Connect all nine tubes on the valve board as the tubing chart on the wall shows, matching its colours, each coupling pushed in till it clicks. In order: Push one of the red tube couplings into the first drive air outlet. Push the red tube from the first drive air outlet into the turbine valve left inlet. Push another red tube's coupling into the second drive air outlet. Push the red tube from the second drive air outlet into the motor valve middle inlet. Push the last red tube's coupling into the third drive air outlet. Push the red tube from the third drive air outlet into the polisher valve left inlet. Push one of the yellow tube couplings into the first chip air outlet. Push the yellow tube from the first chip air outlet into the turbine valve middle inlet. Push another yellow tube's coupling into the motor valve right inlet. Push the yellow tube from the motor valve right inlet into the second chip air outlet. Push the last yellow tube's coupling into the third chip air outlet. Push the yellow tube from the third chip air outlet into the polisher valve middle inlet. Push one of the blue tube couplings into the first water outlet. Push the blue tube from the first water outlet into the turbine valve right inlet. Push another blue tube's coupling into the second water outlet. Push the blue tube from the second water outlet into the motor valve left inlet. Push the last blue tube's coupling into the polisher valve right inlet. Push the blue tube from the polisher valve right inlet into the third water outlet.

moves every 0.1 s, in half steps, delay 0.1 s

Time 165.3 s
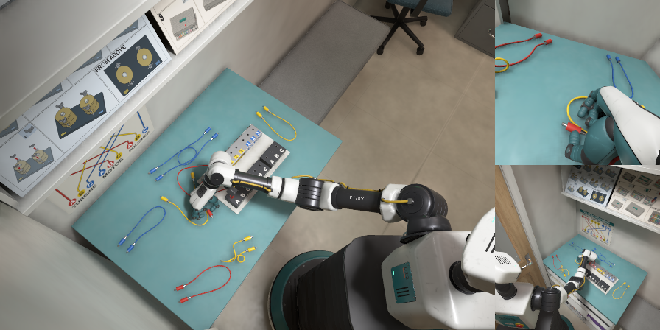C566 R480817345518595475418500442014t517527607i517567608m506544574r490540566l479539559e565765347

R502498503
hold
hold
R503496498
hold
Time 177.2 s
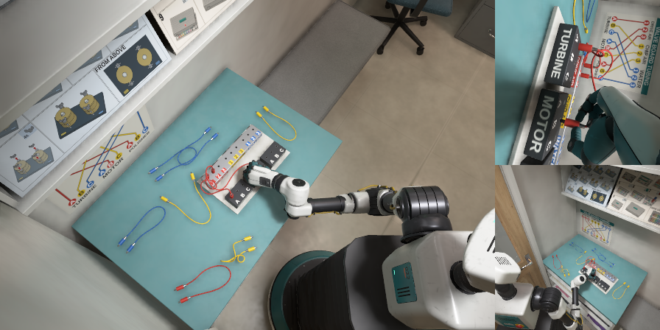C566 R522801386484553583402498483002t517534607i519556608m506544566r490542559l479541553e630787350

Rt501504498l500499501
Rt501505498
Ri501494498m500500499r500500499l500500499
Rt501506497i501494497m500501498r500500498
R502502499i501493497l500501498
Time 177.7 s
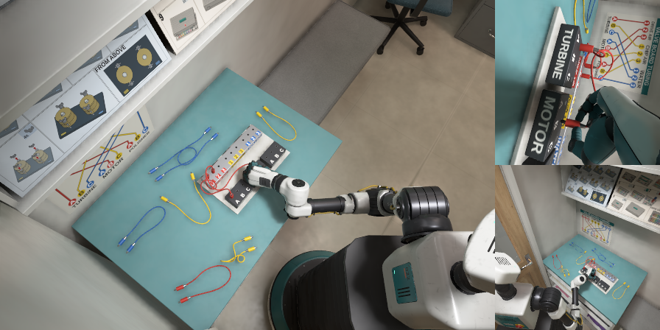C566 R521801386484553584402498483001t517534606i519556608m506544566r490542559l478540554e630787350

Rt502513493i502487492
Rt504521487i504480486m500500501
R502504499t505526482i505476481m500499500
R503506498m500500499r499501499
R503510498l500500499
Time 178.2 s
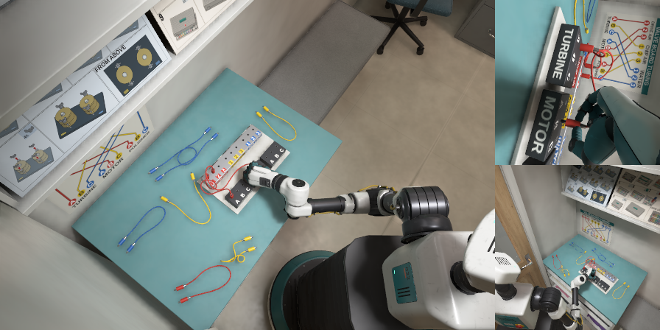C566 R522801386484553584402497483001t516534606i519556608m506545565r490542557l478541552e630787350

R503516498t505526482
R503524500m500500499r500500499
R506530501
R506532501
R506534501
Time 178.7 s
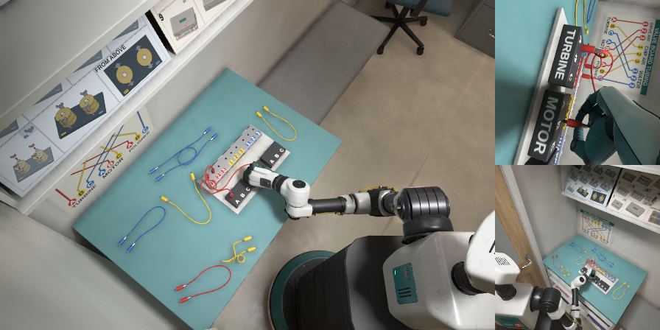C566 R522802386483552584402496482000t514536605i518557609m506545563r490543556l478541551e631787350

R507534499
R510534500
R508530501
R508528507
R508526507
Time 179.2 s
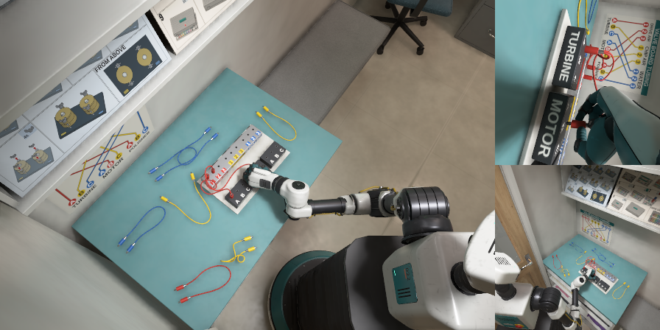C566 R521804386483552584402496482000t510537605i519557609m506545563r490543556l478541551e631787349

hold
R510524500
hold
hold
R510506500
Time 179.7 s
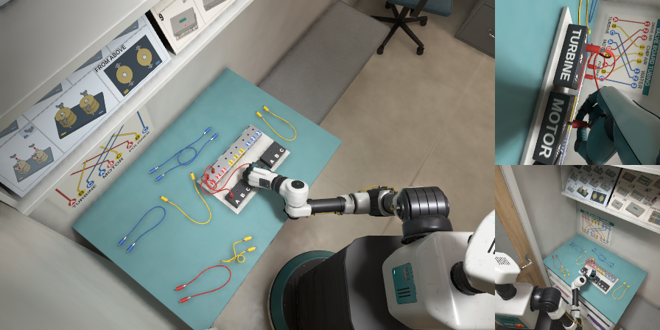C566 R521804387483552584402496482000t510538604i519556608m506545563r490543556l478541551e631787350

R510490500
R510488500t511524484i506474480
hold
R502494496t508522486i505477484m500501499r500501499l500501500
Rt508518490i504481488m500501498r500501498l500501499
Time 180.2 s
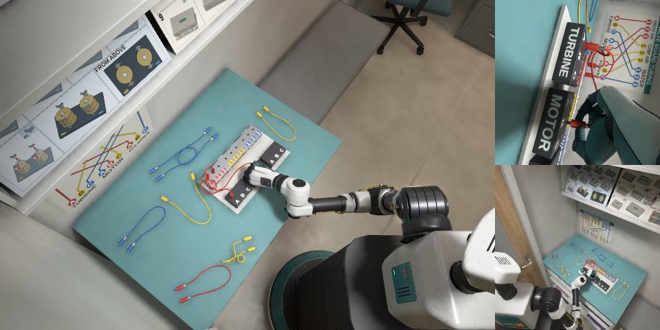C566 R523803387484553583401498483000t512537605i519556608m506545563r490543556l478541551e632787351

Rt507514493i503484491
Rt507513493i503486491r500500499
R499500498m500500501
R499512498
R499522498
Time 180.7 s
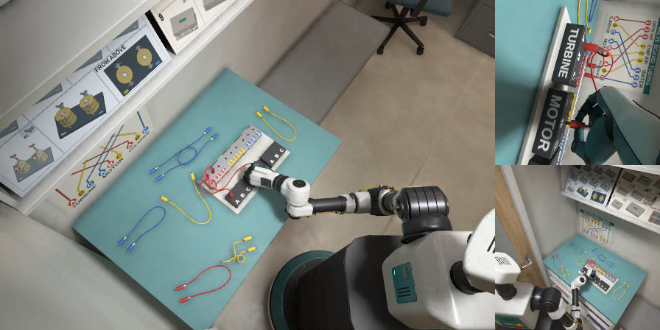C566 R523803387484553583402498483001t513535606i518555609m506546561r490543555l478542550e631787350

R502526496t506516492i503485490r500500501l501500501
R502526496t508518491i504483489
R503522500t508520488i504481487
R501512507t509523486i504479485
R502510506t510524484i505477483
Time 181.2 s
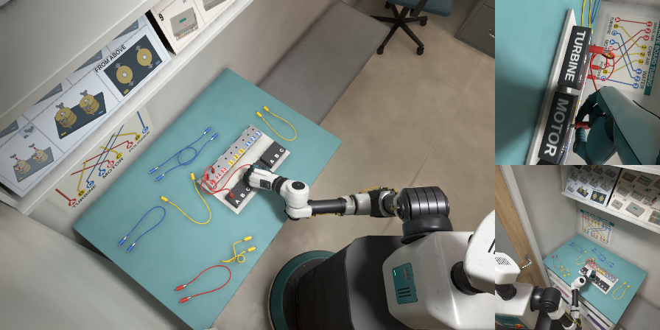C566 R522806386484552584402497483000t510536606i519555608m506546562r490543556l478542551e631787349

R504510499t511526483i505476481
hold
Ri505476481
hold
hold
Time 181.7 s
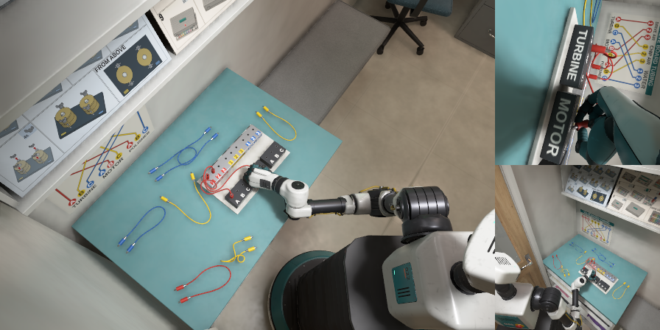C566 R522806387484553583402497483000t507537604i519554608m506546562r490543556l478542551e632787349

R499508496
R499512493
R501512492
R503514495
R503514498
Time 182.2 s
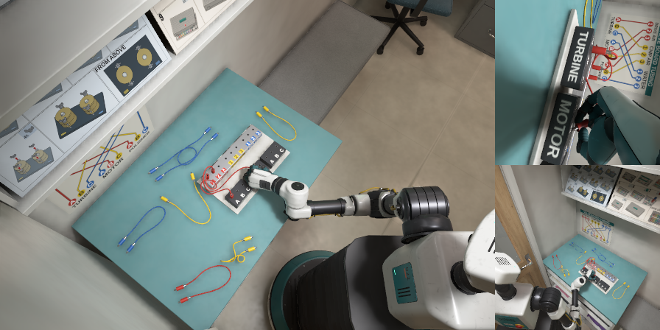C566 R522807386484552584402497483000t506538604i519553608m506546562r490543556l478542551e631788348

R504514502
R501514504
R499514506
R497514502
R497514500t516525483
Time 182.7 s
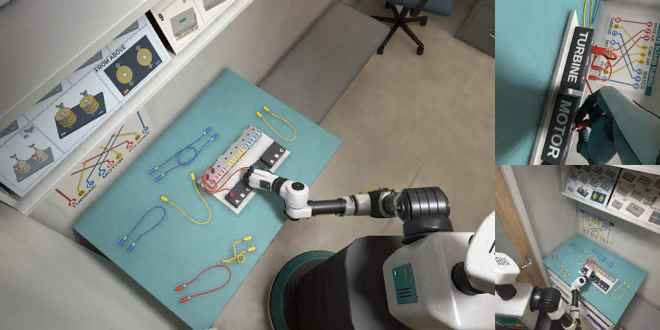C566 R522807386483552584402497482000t506538604i519553608m506546562r490543556l478542551e631788349

R499514498
R500514497
hold
R502514499
hold
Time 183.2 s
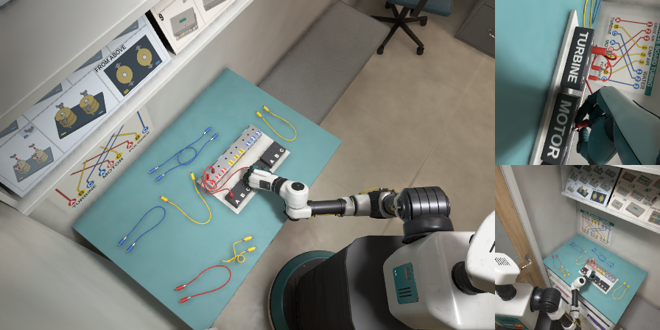C566 R522807386483552584402497482000t506537604i519553608m506546562r490543556l478542551e631788348

hold
R502500499
R502490499
R500488497
Rt517524484i505479482
Rt517520488i504482486m500500499r500500499l500500499
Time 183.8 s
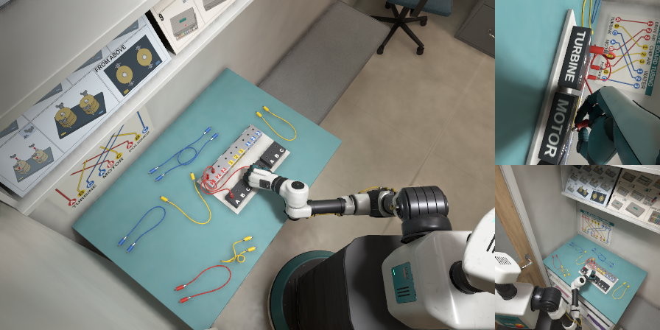C566 R522806386484553583402498483000t506538605i520553608m506546562r490543556l478542551e631788349

Rt516516492i503486490r500501498
R499496498t515513494i502489493r500501499
Ri503488492
R499502498t510518490i504485490m500500501r500499501l500500501
R499512498t508521488i504483487
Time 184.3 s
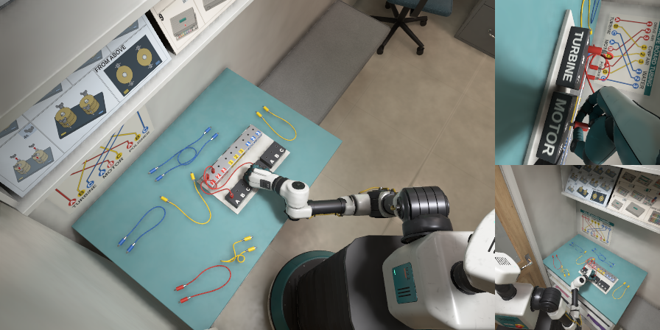C566 R522805386484553584402498483001t514534607i518555609m506546561r490544555l478542550e631788348

R499520498t508523485i505481485
R500524497t508525484i505479483
R502524496t510527482i506477481
R500522500t510527482i506476480
R502520506
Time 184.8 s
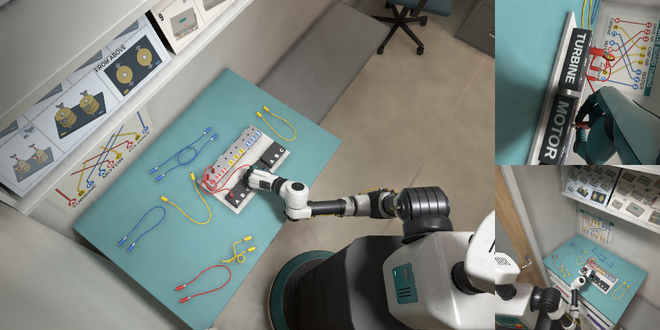C566 R522806385483552584402497482000t509536605i519554608m506546562r490543556l478542551e631788348

hold
R507514499
hold
hold
hold
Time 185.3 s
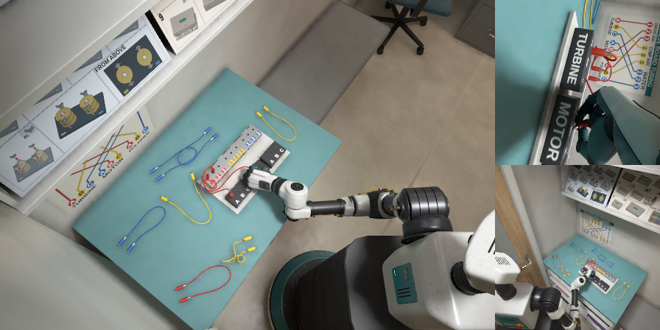C566 R521807386483552584402497482000t507538604i519554608m506546562r490543556l478542551e631788348

R508518501
R510520503
R511522501
R513524500
R512524503
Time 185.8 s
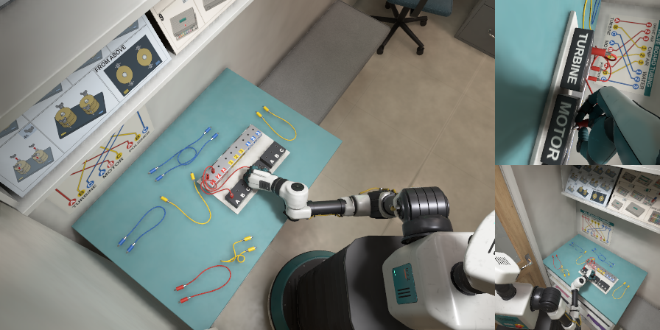C566 R522807386483552584402496482000t507538604i519554608m506546562r490543556l478542551e631788348

R511524507
R509524508
R506524511
R503524508
R504524505t514523485i505476482
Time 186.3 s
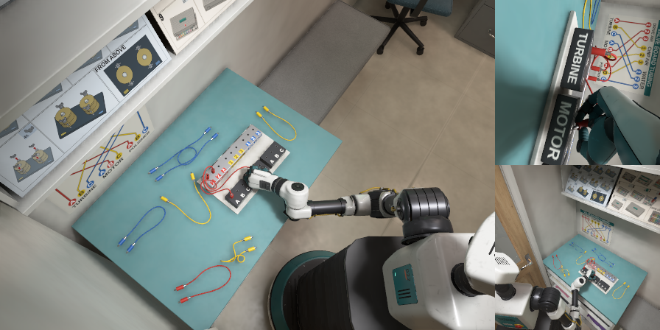C566 R522807386483552584402496482000t507538604i519554607m506546562r490543556l478542551e632787349

R505524503
R508524504
R510524503
hold
hold
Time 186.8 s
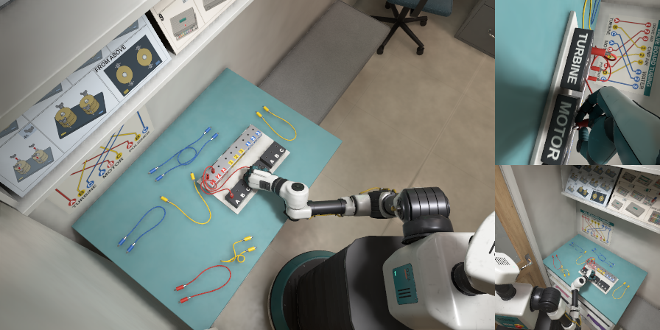C566 R522807386483552584402496482000t507538604i519554608m506546562r490543556l478542551e631788348

R508506504
R508490504
R507488502
Rt514522485i505478482
Rt513519489i504482486m500500499r499501499
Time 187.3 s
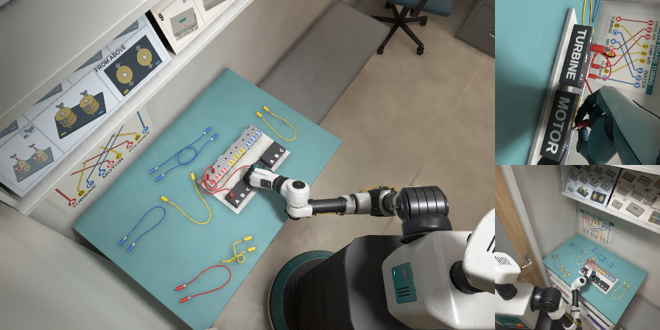C566 R523806387484553583402498483000t506538605i520553608m506546562r490543556l478542551e632787349

R499494496t513515492i503485489r499501498l500500499
Rt512512495i502489493r500501499
R499504498l501500500
R499520498t511514493m500500501r500500501
R500526497
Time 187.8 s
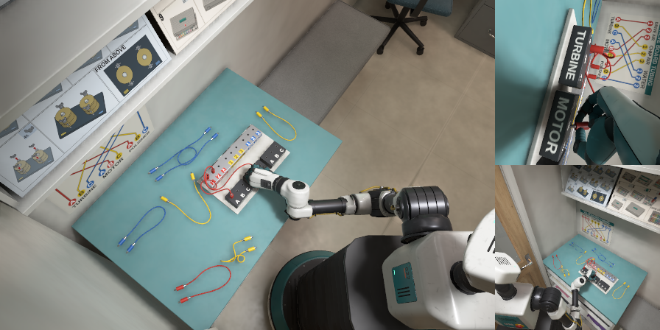C566 R523806386484552584402498483000t510535606i519554609m506546561r490544555l478542550e632787349

R501528494t509517490i503485489r500499501
R503526498t511519490i504483488
R504524505t513520488i504481486
Rt514522486i505479484
Rt514524485i505478482
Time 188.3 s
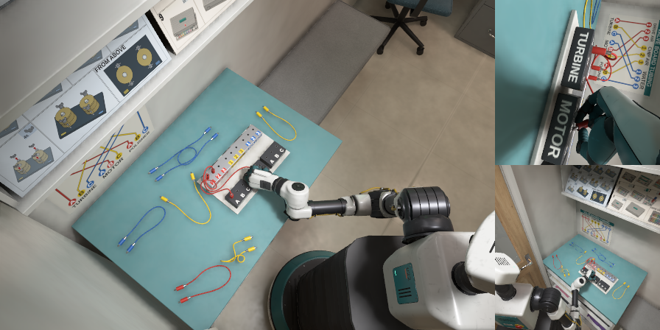C566 R522807386483552584402496482000t506537604i519554608m506546562r490543556l478542550e632788348

R506524501t514525484i505477481
hold
hold
R504518499
R503510500
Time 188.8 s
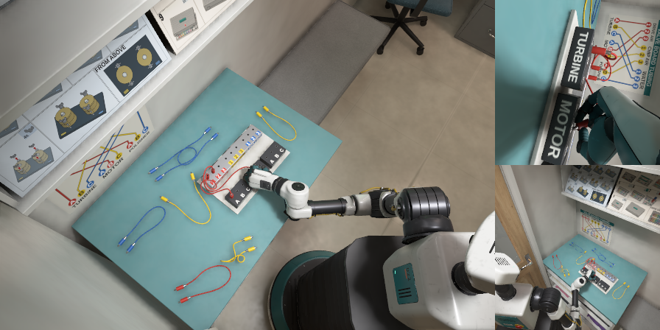C566 R522807386483552584402496482000t506538604i519554608m506546562r490543556l478542550e632788349

R502504499
R502498499
R502494499
R500490497
Rt514521487i504480484
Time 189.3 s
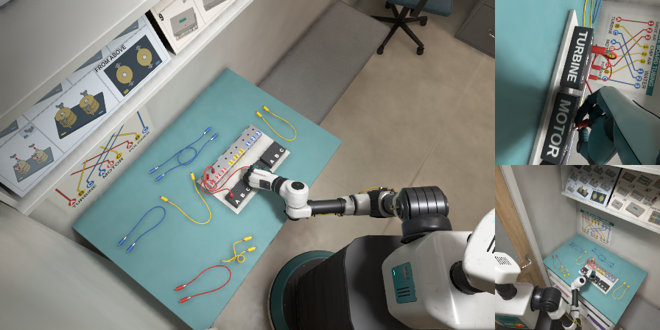C566 R522806386484553583402498483000t506538604i520553608m506546562r490543556l478542550e631788349

R500494497t513517491i503484488m500500499r499501498l500500499
Rt512513494i502488492
Rt512512495i502489493r500501499
Rr500500501l500500501
Rt510511495i502490493m500500501
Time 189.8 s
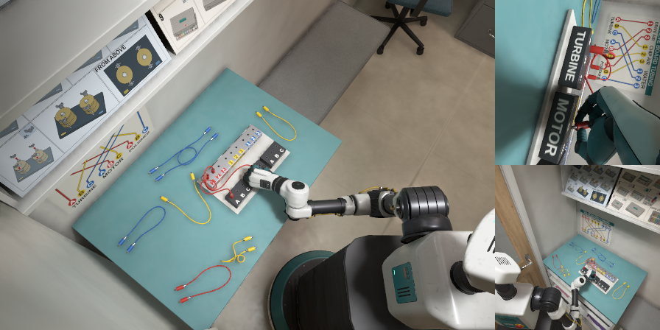C566 R522806386484553583402498483000t509536606i519554609m506546561r490544554l478542549e631788349

R500494497t508510495i502491494
R500492497t507509496i502492495
R499490498t505508496
R499488498t503507497i501492496
R498486497i500493496m500499500
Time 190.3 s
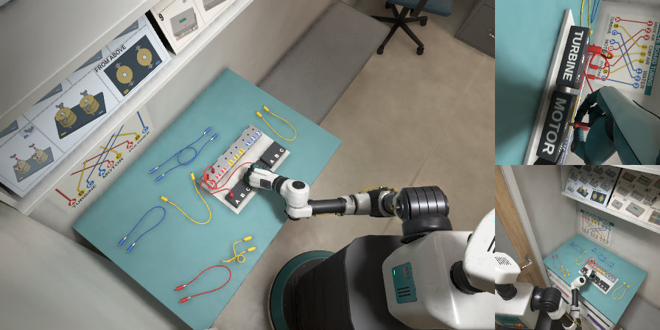C566 R522804386484553583402498483001t513535607i520555609m506546562r490544555l477542550e631788349

R499486498t503507497
R499488498t503507497m500499501l501499501
R500490497r500499501
hold
Rm500500501l501500501
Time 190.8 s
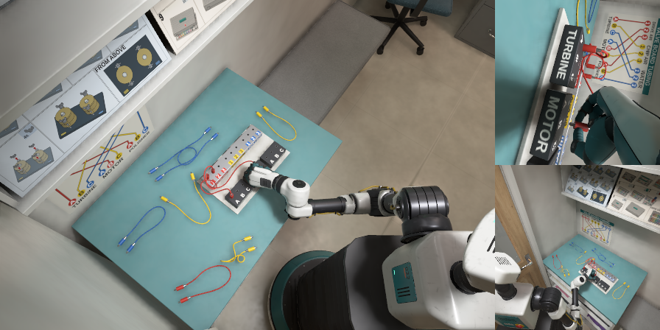C566 R522802386484553583402498483001t513534607i518555609m506545563r490543556l478541551e631787349

Ri501494496r500500501
Rt503506497m500500501
Rm500500501
hold
hold
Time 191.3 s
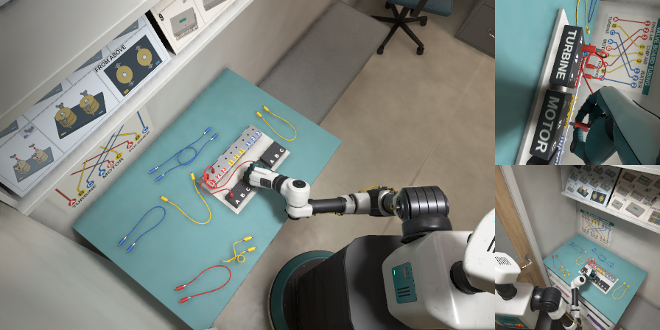C566 R522802386484553583402498483001t514534607i518556609m506544564r490543557l478542552e631787349

hold
hold
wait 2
R497500500507502509500
R496502501515502519500
R497504500516502520500t502507497
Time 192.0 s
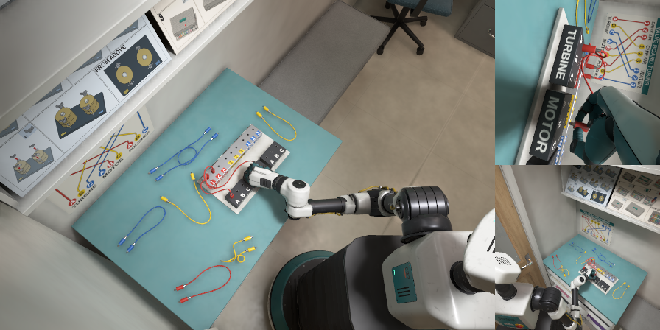C566 R522802386484551584401496483001t514534607i518556609m506544564r490543557l478542552e631787349

R497504500515500516500
R497506500510500510500
R499506498m500500501
R499506498
R500506497
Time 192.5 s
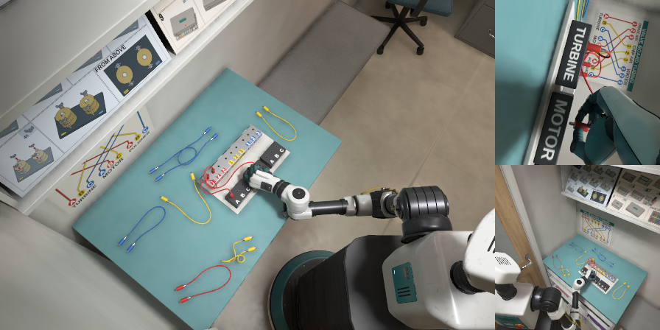C566 R521804387479540589402486483001t514534607i518556609m506544565r490543557l478542552e634788348

R500506497
R500504497
R500502497
Ri502492496
Rt503508497m500500499
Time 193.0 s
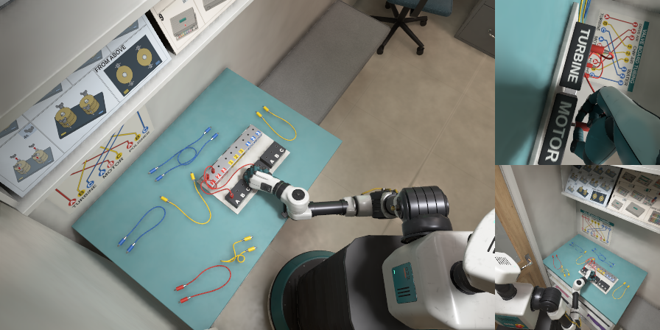C566 R521805386479540589402486483001t513534607i518556609m506544565r490543557l478542552e634788348

Rt502508496i502491495m500500498r500500499l500500499
Rt502509496i501490495
Rt501510495i501489494
R502500499495500494500t502515492i503484490
R502502499491500489500t503517490i504482488
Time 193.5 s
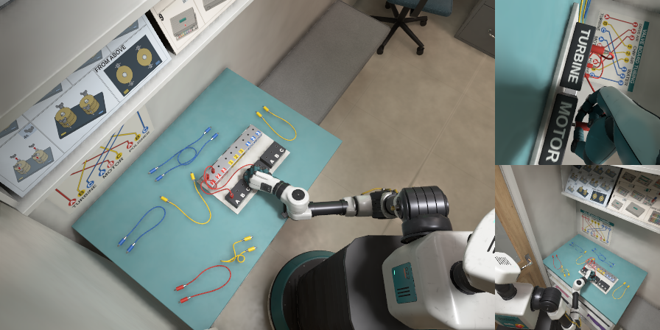C566 R521805386479540589402486483000t513535607i519556609m506544563r490543557l478541551e634788348

R500504500493498491500
Rt503516491m500501500
R503504498
R503504495
R503504498500502497500
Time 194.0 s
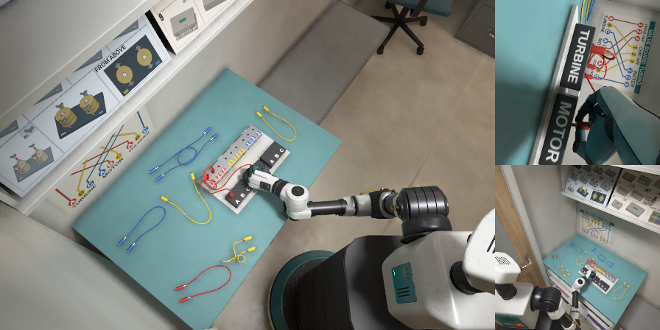C566 R521806386480545587402490483000t510536606i519556609m506545563r490543556l478541551e633788348

Rt510516491i504483489r500501499
hold
hold
hold
hold
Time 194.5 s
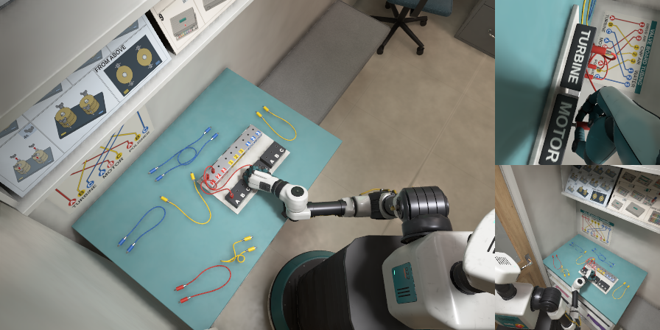C566 R521806386481545587402491483000t512536606i518556609m506545563r490544556l478542551e632788347

hold
R504504499
R506504498
R507504499
R507504499
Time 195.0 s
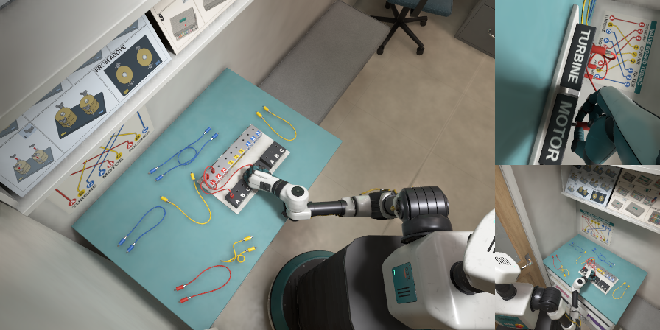C566 R521806386481545587402491483000t513536606i518556609m506545563r490544556l478542551e633788347

hold
hold
hold
Rt507523485i506477483
R504506499t507526482i506475480
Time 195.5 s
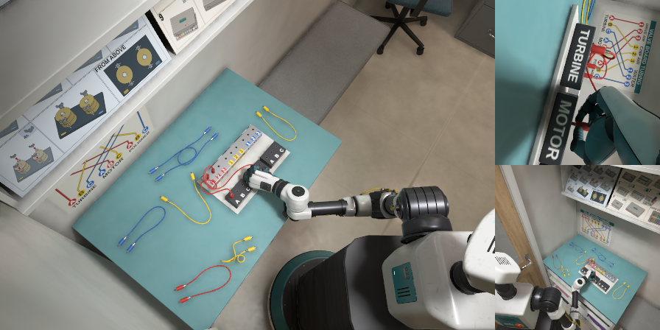C566 R522806386481545587402491483000t514536606i518556609m506545563r490544556l478542551e633788348

R506508498t507527481i506474479
hold
R505510496499500498500
R506512495
R508514497
